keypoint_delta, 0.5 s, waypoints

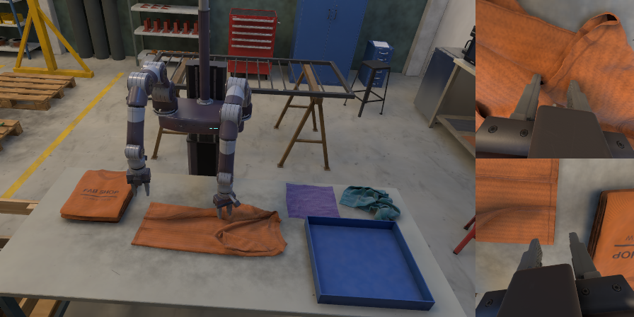R -385 977 1067, 0 100 0, -99 0 -13, 43. L -13 1103 1077, 0 100 0, 87 0 49, 41. Base. Camera 1952, 3 58 81, 100 -5 0

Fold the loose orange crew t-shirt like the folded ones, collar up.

L503500501480500490521500513 B500500500
